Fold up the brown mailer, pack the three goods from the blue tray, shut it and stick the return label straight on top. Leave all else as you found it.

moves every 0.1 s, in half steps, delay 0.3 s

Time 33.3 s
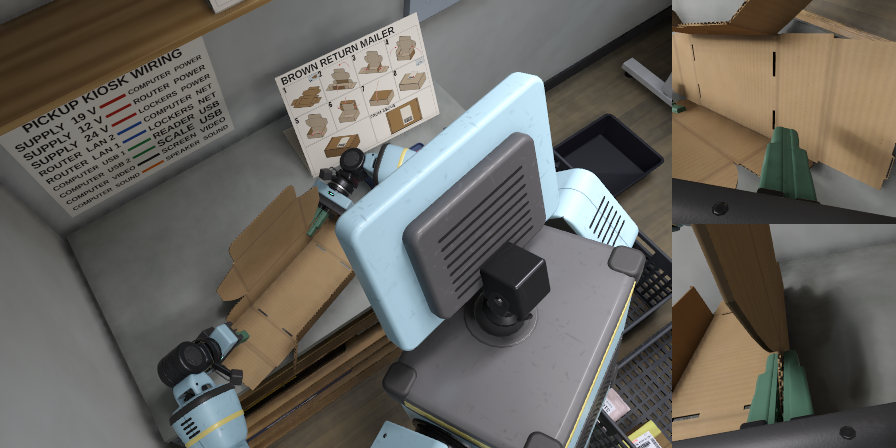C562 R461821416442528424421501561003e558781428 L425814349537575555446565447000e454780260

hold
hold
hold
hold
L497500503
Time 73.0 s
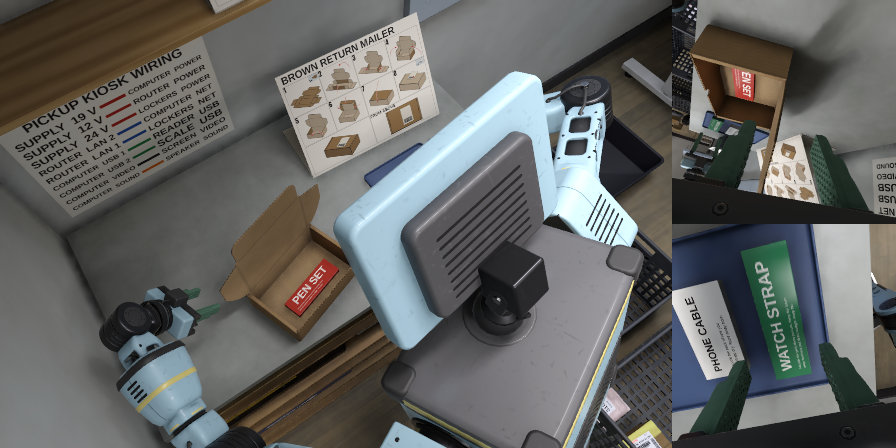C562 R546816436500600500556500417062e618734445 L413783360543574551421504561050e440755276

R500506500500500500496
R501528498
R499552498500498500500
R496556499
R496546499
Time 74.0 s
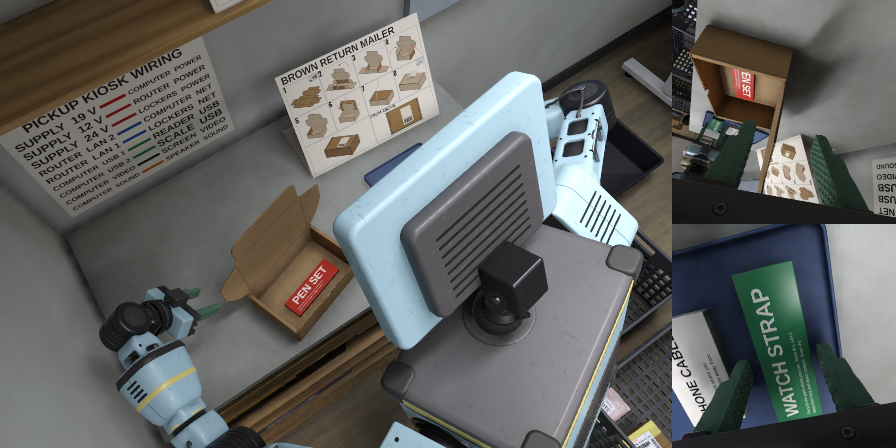C562 R547830436500600500556500417058e615742446 L412783360543574551421504561050e440755276

R500504500500500500480
hold
hold
hold
R501500502
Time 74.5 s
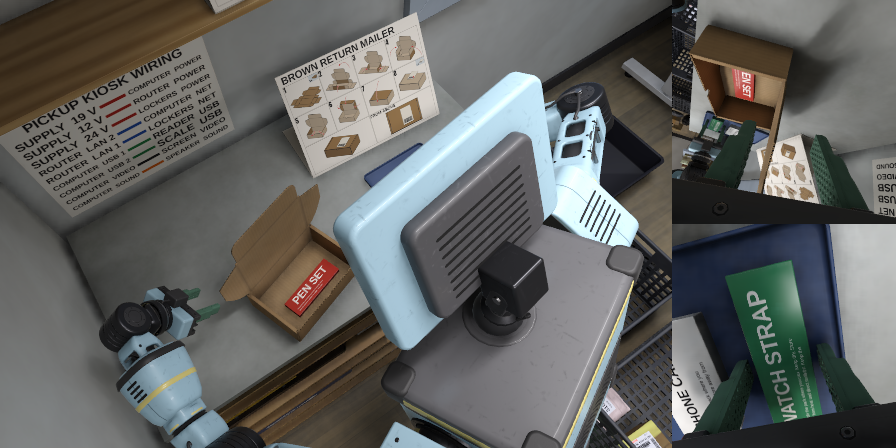C562 R547832436501600500556499417045e615743446 L412783360543574551421504561050e440755276

R501480502500500500492
R500456500
R500440500
R502444499500500500504
R500466500
hold
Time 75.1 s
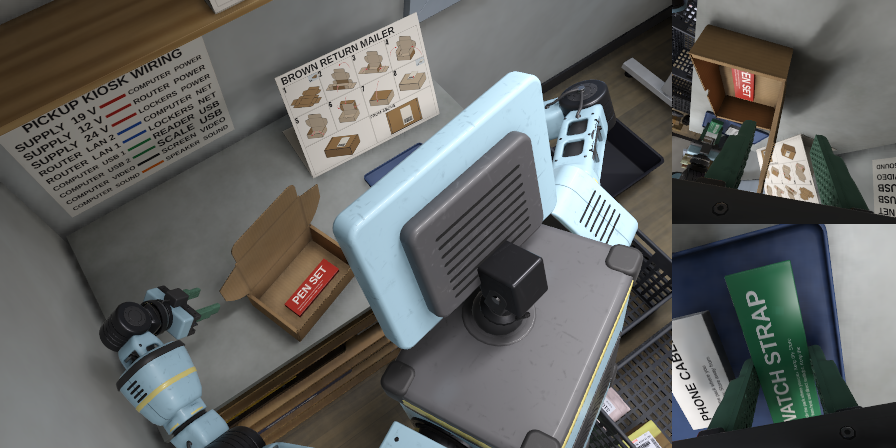C562 R547826436500600500556500417043e617738446 L413783360543574551421504561050e440755276

hold
R500500500
hold
hold
R461480476500496500500
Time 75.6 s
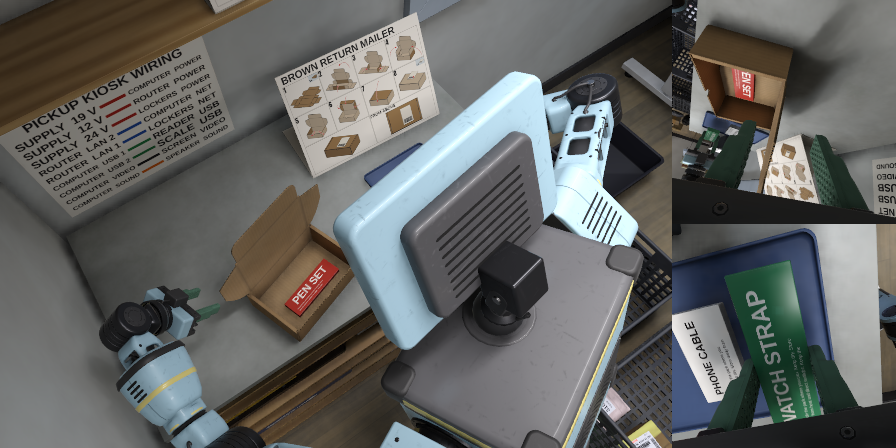C562 R547820436500600500556500417044e618736446 L412783360543574551421504561050e440755276

R422460454500492500500e437550515
R406450445501488498500
R406452445501488498500
R404464445500490500500
R401474446499488502500
R397486445500488500500
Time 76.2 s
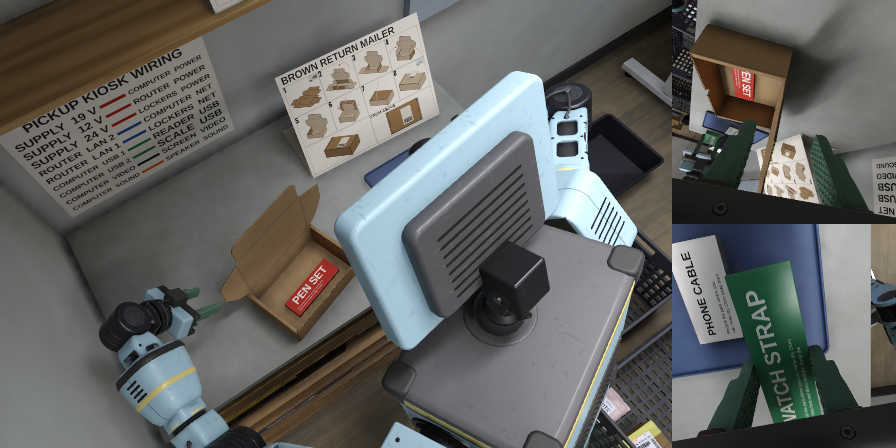C562 R529810425501600500562499422044e601748448 L412783360543574551421504561050e440755276

R395494444500488500500
R395496446502488501500
R397496447501486502500
R397496445499486502500e388508463
R397498445500488500500
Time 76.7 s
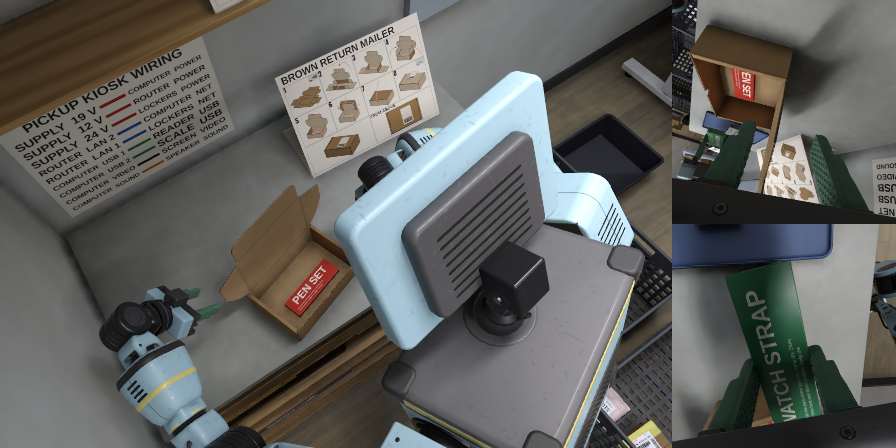C562 R501807411501600500570499429044e569761444 L412783360543574551421504561050e440755276

R398502441500490500500
R406510437499490502500
R423530436499492502500
R443550439499496502500
R464572458
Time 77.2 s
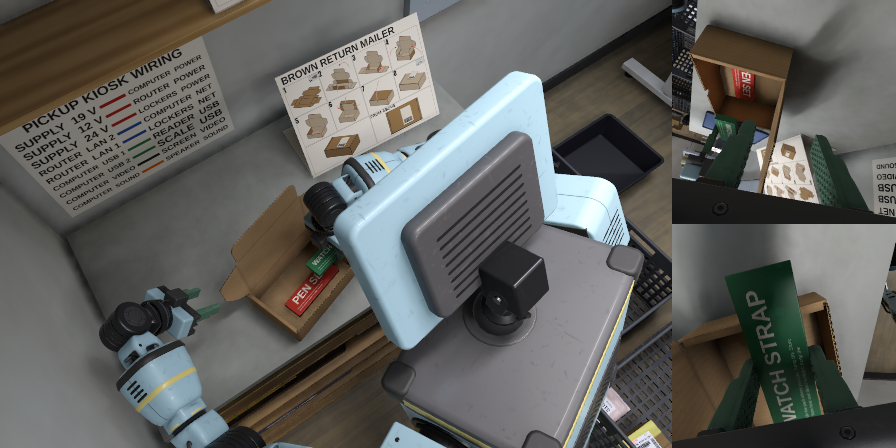C562 R474807395501600500578499437044e540762431 L412783360543574551421504561050e440755276

R481582478
R494576492
R499560498499500502514
R500534500
hold
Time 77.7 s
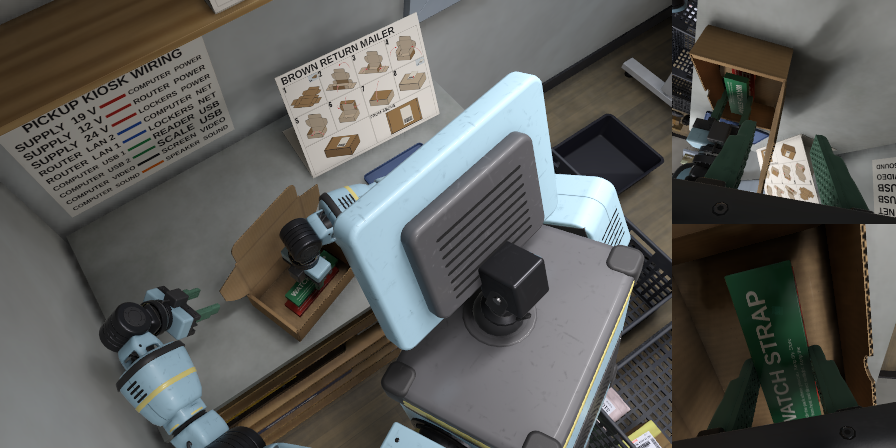C562 R465825385501600500579500439044e533769420 L412783360543574551421504561050e440755276

hold
hold
hold
R505450506
R513404514500500500503
R525400528500502500500e512458543
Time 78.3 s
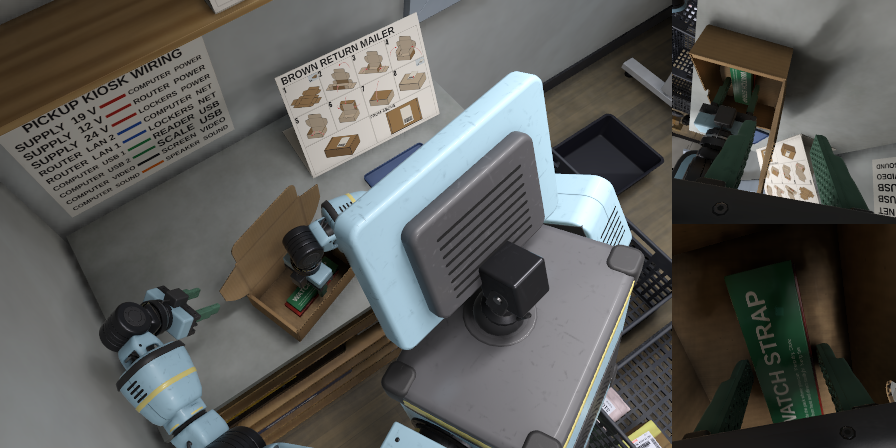C562 R465829385500600500579500439058e533771419 L412783360543574551421504561050e440755276

R544428542501506498506
R562454560501510498500
R577476573500512500505
R587490580500514500500
R588492582500514500504
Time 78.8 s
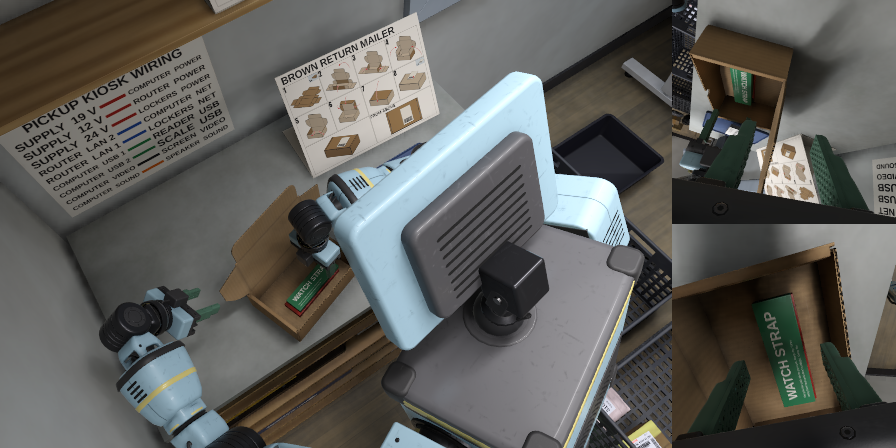C562 R476808396500600500576500435069e540763431 L412783360543574551421504561050e440755276

R588496582499514498500
R587502582499512498500
R585510581500510500500
R585518581500510500500
R585522581500510500500e605462520
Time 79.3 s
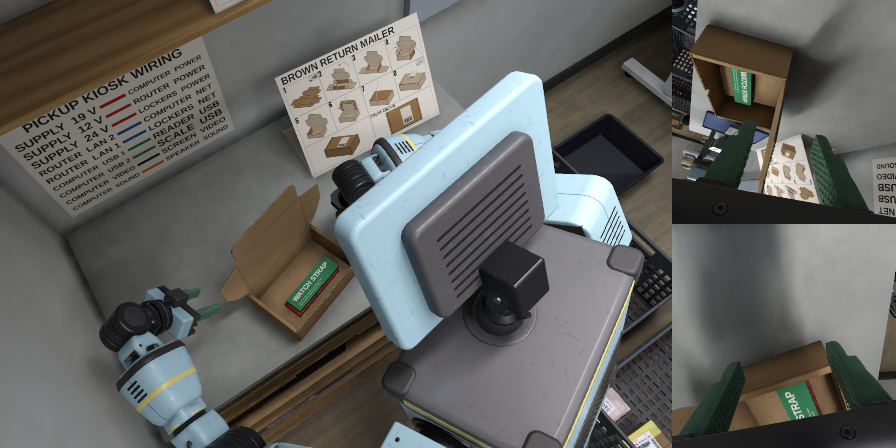C562 R497807416500600500568500426073e568760444 L412783360543574551421504561050e440755276

R585522581500510500500
R585522581501508498500
R585522581501508498500
R585524581500510500500
R580522576500508500500
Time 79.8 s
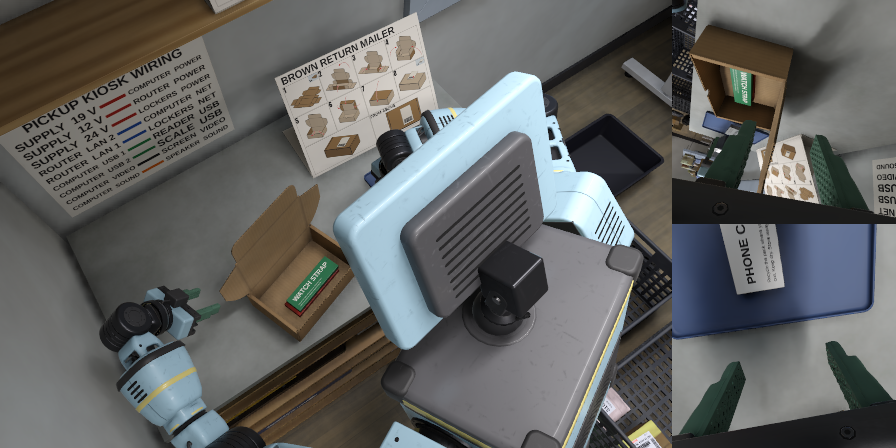C562 R520812438500600500561500421073e596750449 L412783360543574551421504561050e440755276

R549512548500504500500
R516504517
hold
hold
hold
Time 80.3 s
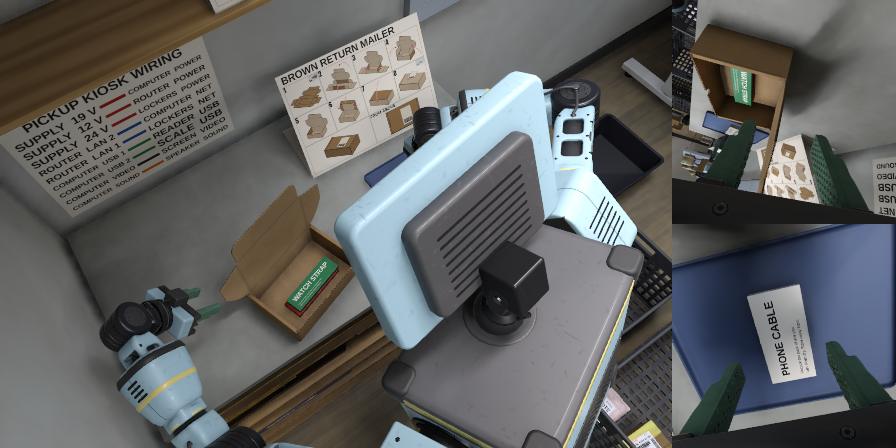C562 R536817453500600500557500418073e610742448 L413783360543574551421504561050e440755276

hold
hold
L500498500
hold
hold
hold
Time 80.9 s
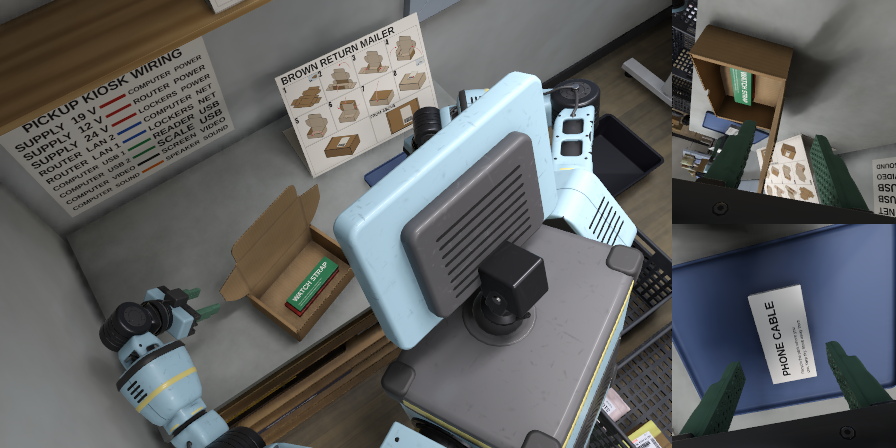C562 R536817453500600500557500418073e610742448 L413783360543574551421504561050e440755276

R500528500500502500495
R502554499
R502558499
R502546501
R500540500 L500500500
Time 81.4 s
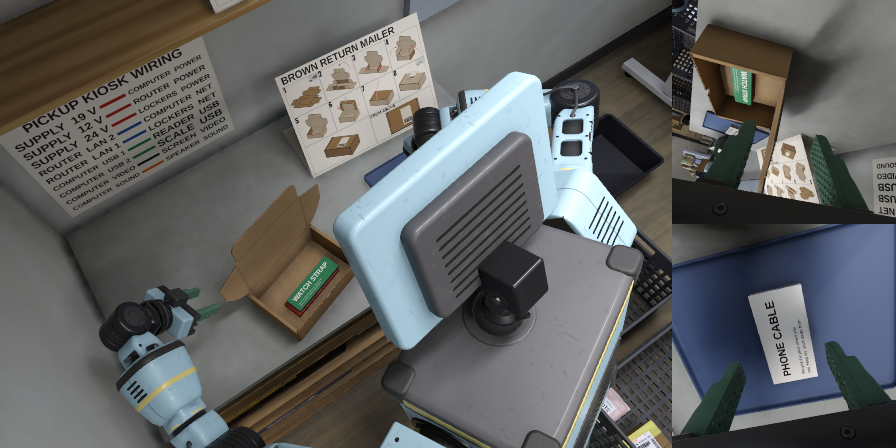C562 R536821453501600500556500417068e609744447 L413783360543574551421504561050e440755276

R500534500
R500520500
hold
R500502500500500500479
hold
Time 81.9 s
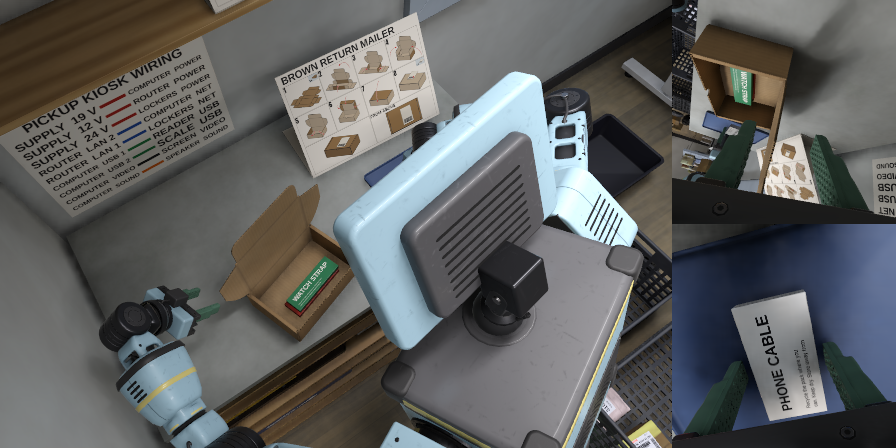C562 R536832453501600500556500417068e607748447 L412783360543574551421504561050e440755276

hold
R499502502
R499498502
R499478502500500500492
R499454502
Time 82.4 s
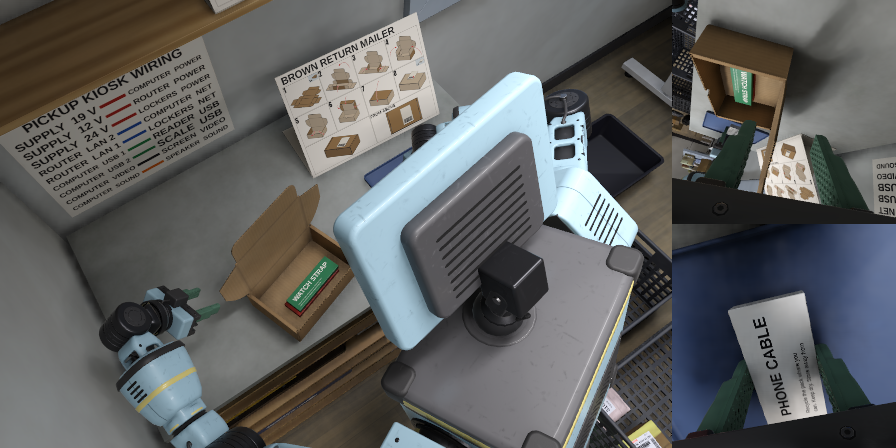C562 R536832452501600500556499417054e607748447 L413783360543574551421504561050e440755276

R500442500
R501444498
R500466500
R500488500500500500500
hold
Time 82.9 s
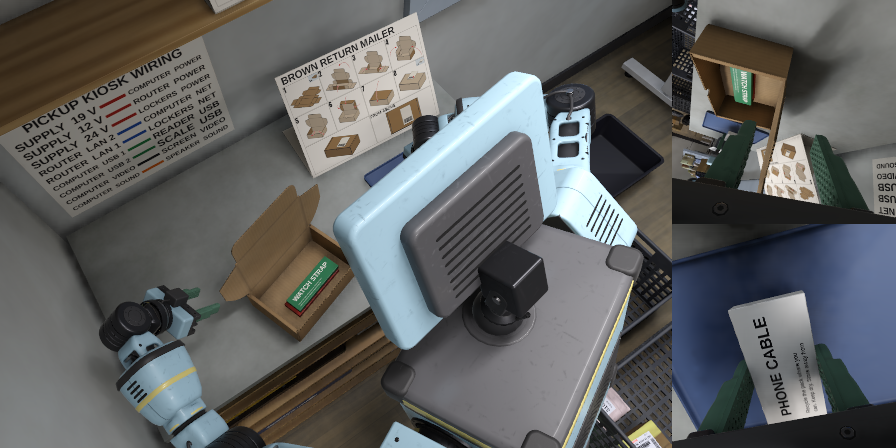C562 R536821453500600500556500417053e609744447 L413783360543574551421504561050e440755276

hold
R465478469500496500500
R429458435500490500500e445526509
R413448420500488500500
R412452422500488500500
R413466420500488500500
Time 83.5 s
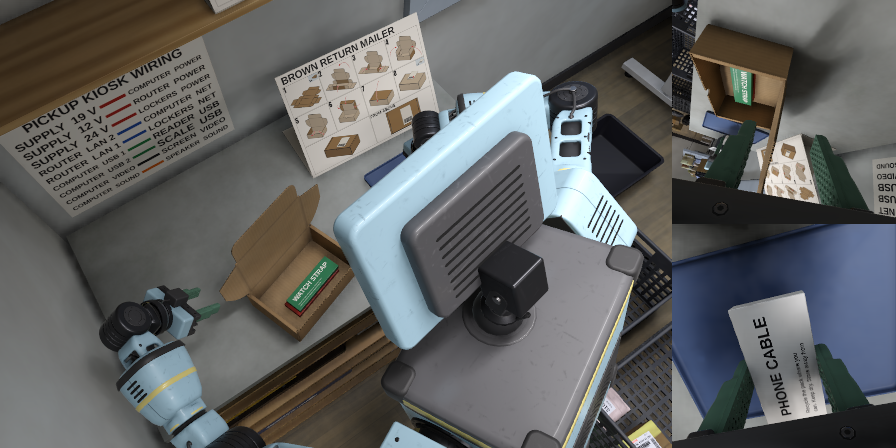C562 R531817448500600500558500418053e604746448 L413783360543574551421504561050e440755276

R411476420500486500500
R407488419500486500500
R405494418500486500500
R406496416500486500500
R408496417500486500500e388516463
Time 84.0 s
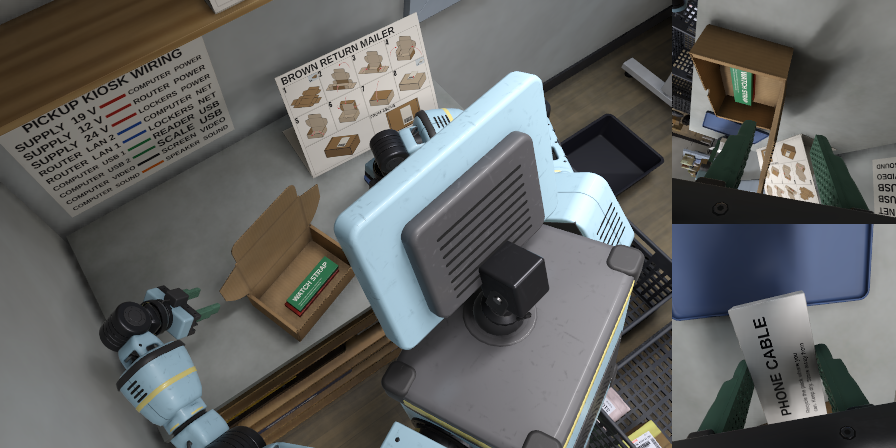C562 R505807425500600500568500427053e578757447 L413783360543574551421504561050e440755276

R408498417499486502500e390510457
R410502417499488502500e394508448
R416516417500490500500
R426530420499492502500
R448556437
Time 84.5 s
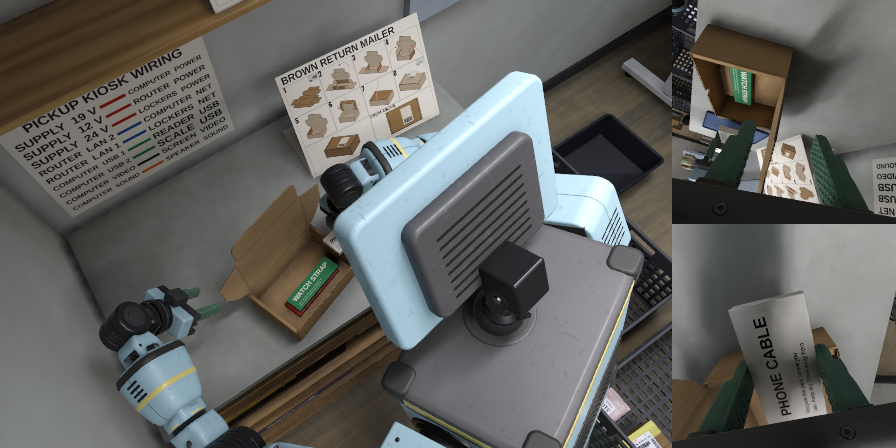C562 R482806404501600500576500435053e547762436 L413783360543574551421504561050e440755276

R466572459
R483572480
R495562494500500500514
R502536501
R502512501
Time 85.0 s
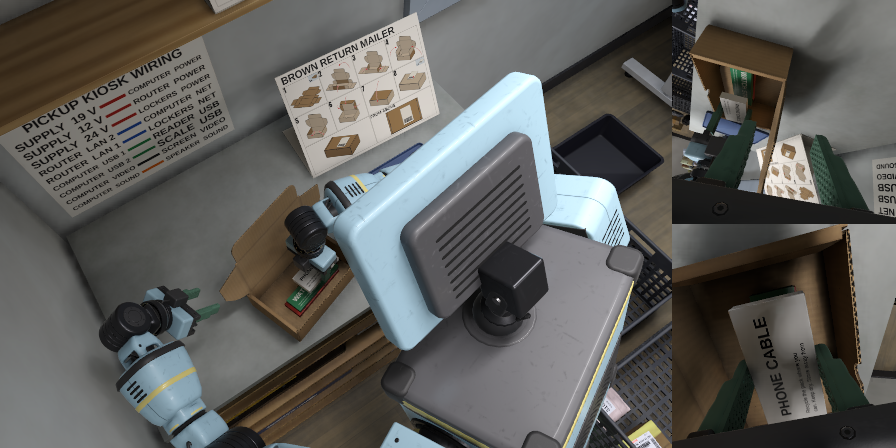C562 R467819388500600500579500439053e535768423 L413783360543574551421504561050e440755276

hold
hold
hold
R499454496
R502410494
R513398512
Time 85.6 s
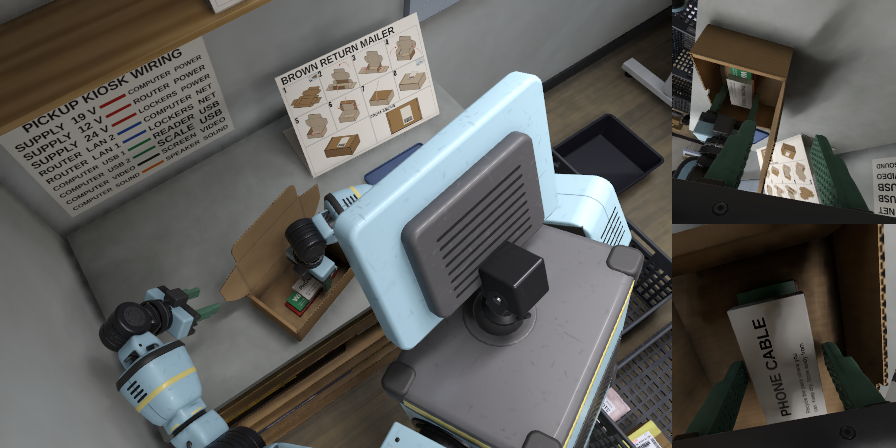C562 R467825388500600500579500439067e535769422 L413783360543574551421504561050e440755276

R532416534
R547430560500498500500e541456560
R557442575e558444571
R555448581495500503500e574454568
R548452577485500508493
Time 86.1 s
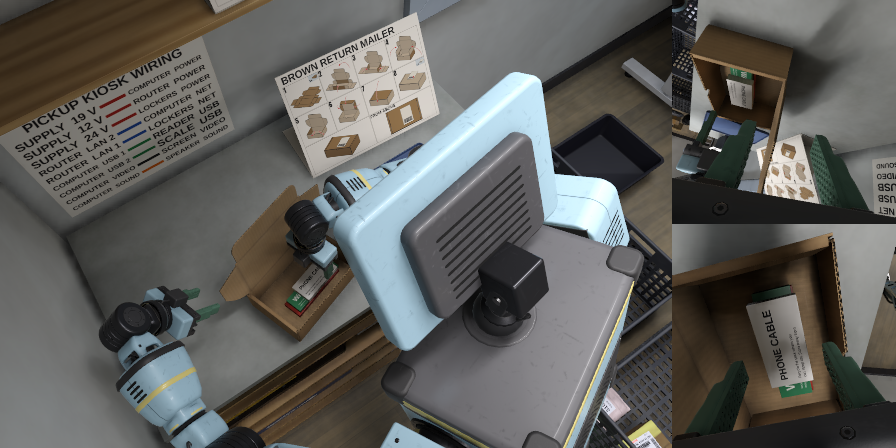C562 R471805392500600500579500439067e539760431 L412783360543574551421504561050e440755276

R535458571472500517500
R523464569464502525488
R516468567456502531500
R510470565453500532496
R496472563456500531500
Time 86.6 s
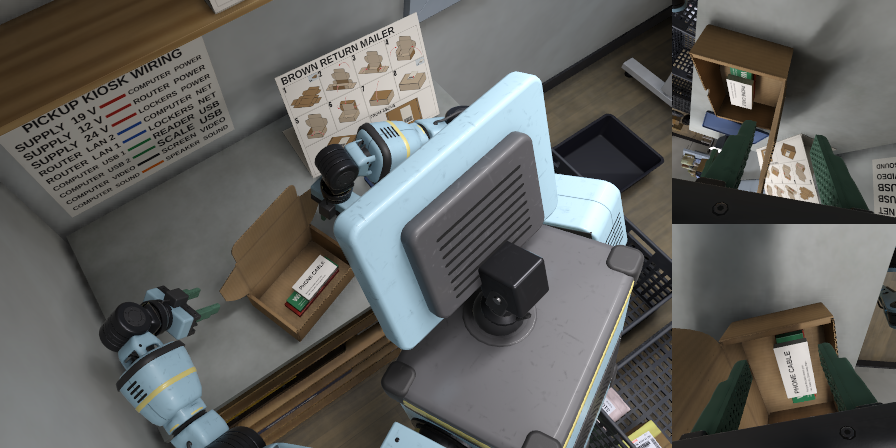C562 R483792412491599486579499439055e562753446 L413783360543574551421504561050e440755276

R478474560461502528500
R448482558471502521500
R425490549479500515500
R445496525490500507500
R479500506
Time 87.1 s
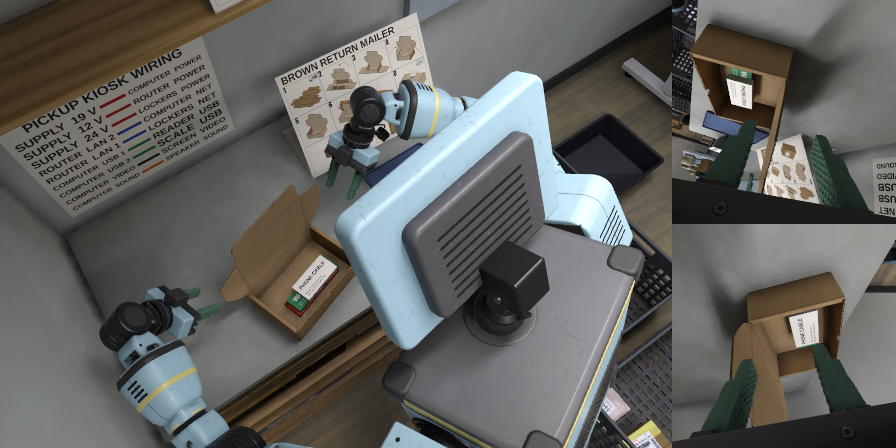C562 R480784431464578449579496439051e574755447 L413783360543574551421504561050e440755276

hold
hold
R487516488500500500487 L520508523500500500488
R474532476500500500479 L539516545500500500480
R472540469e480514490 L542526548
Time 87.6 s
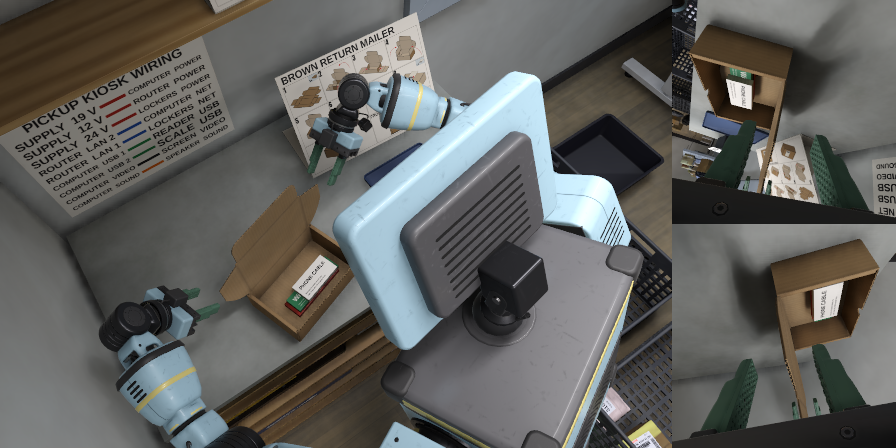C562 R473783434462574445579496439051e567756446 L413783360543574551421504561050e440755276

R477536470500500500490 L533530537500500500492
R478534469 L526534531
R479532471500502500478 L523532528500500500478
R487520481 L514520517
R495506494500500500500 L507508506
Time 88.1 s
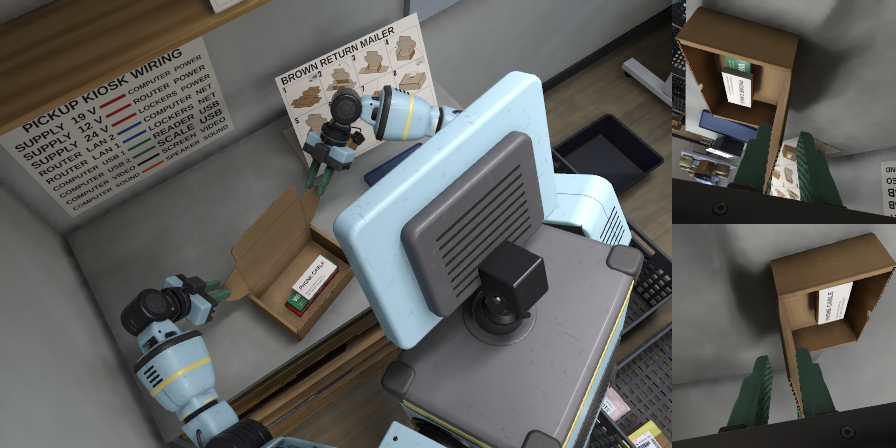C562 R466793427462574445579496439022e562760443 L422790370544574551421505561023e443760281

R499502498
R499502498500504500500 L503504503500496500500
R502502494501524498500 L506504500498476501500
R505502491502546499500 L509504498498454501500
R507502490502558499500 L513504498498442501500
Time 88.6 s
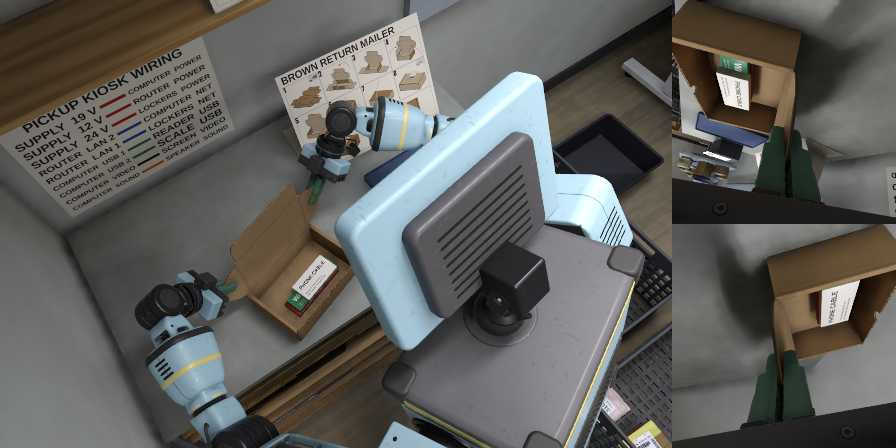C562 R465795425461574446578495438003e562761442 L423792372543574552420504560002e444761281

R505502489502560499500 L513506498498440501500
R503504488501562496500 L513506500498438501500
R503504488501562496500 L512506501496438501500
R501504490501560496500 L512506503496440501500
R501504490501560496500 L510506503496440501500
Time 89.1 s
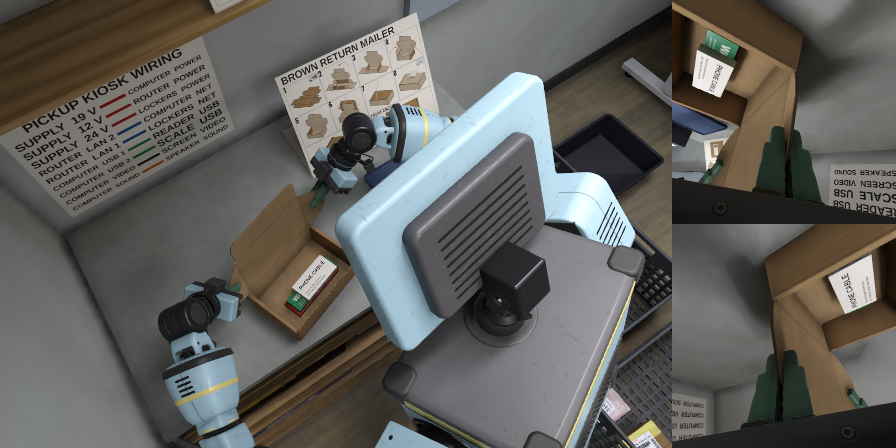C562 R467794422441576472539497408002e575763444 L426791371512575565401503514002e446770266

R498506491501560496500 L509506505496440501500
R498506491501560496500 L507506504496438501500
R496506493501560496500 L507506504496438501500
R496508493499562496500 L505508506496440501500
R495508494499562496500 L505508506496440501500
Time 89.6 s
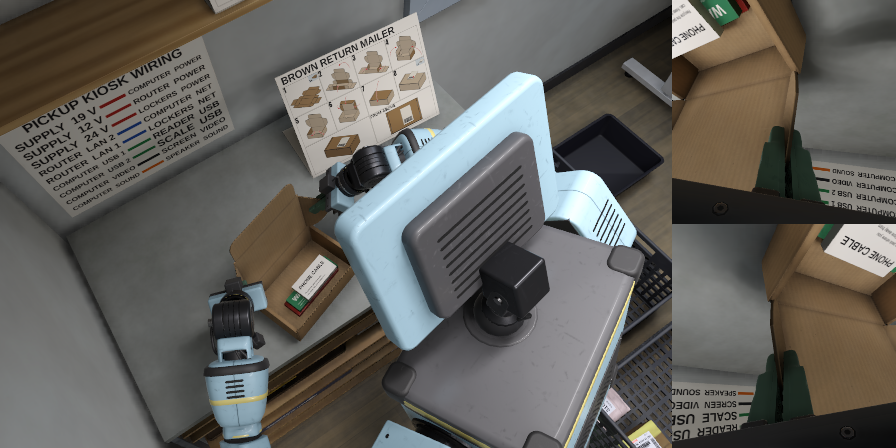C562 R467794419436576505490498401003e572769441 L429791372479576561406502465002e450775267

R497508497499554496528 L503508505498446501528
R501508504499512498500e488500497 L496508499498488499500
R504500507498466499529 L494504492499534498537e479488456
R525476507498442501500 L498478472501556498500
R547458503498438501511 L508458452502562499518
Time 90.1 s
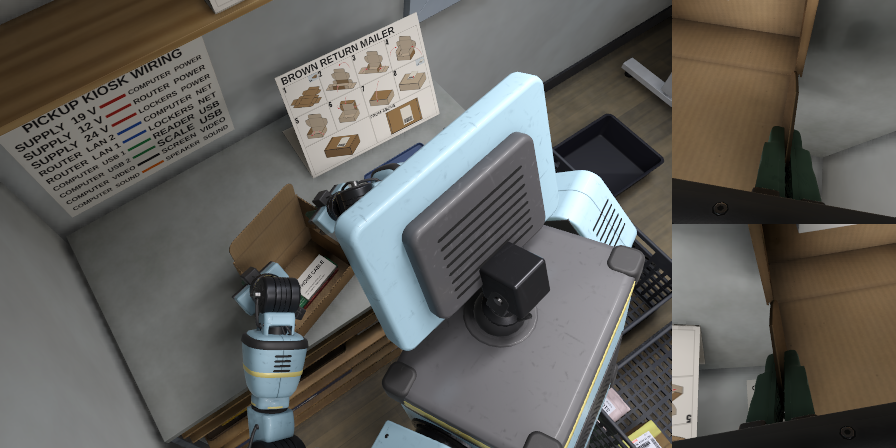C562 R466795417447577536444500417018e560775433 L432792373452577542434500425011e455780278

R566448511498438501500 L505448435502562499500
R571448521498438501500 L496448428501560496500
R549466531498442501500 L481466444501558496500
R525488536498446501500 L470488468503556497500
R507502542497448503500 L463504483505554497500
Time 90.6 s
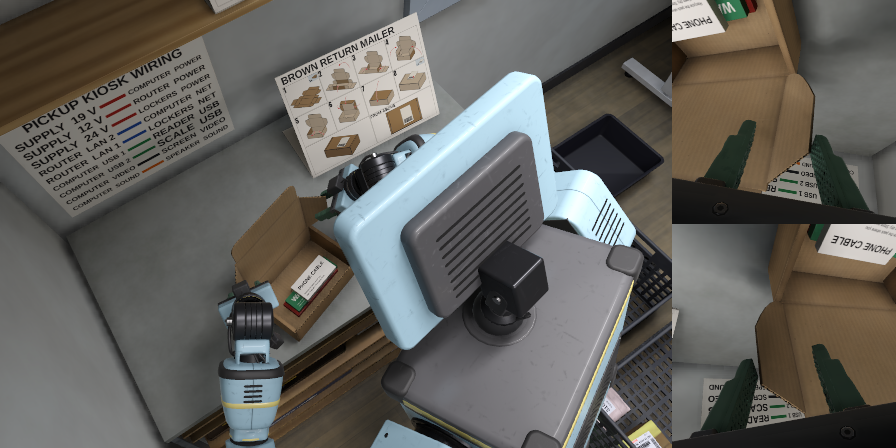C562 R477786420436577504492498400050e584760446 L431784362480577561406502467050e447771256

R501504540494448507500 L463506491507552496500
R492512535490450512500 L466510503514548494500
R481516530486454519504 L470516516521546492504
R471522527483456522500 L470522525526544489500
R467524526483458524500 L470524531526542489500
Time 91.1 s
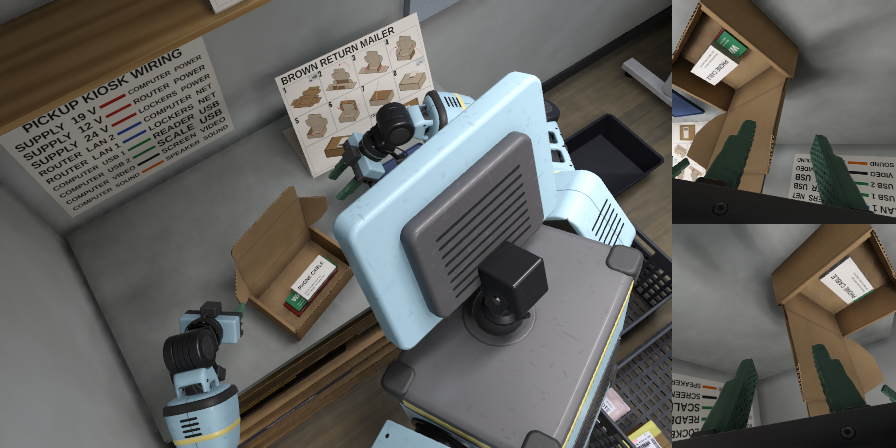C562 R481784430440574469540495409050e590755448 L423781355515574566401505516050e445766253

R470522523485464523500 L475522528524536490500
R475518520487470521500 L480520525521530492500
R479514515489474518500 L484516520519526491500
R487512509493484510500 L490510512512516495503
R495506503497494503500
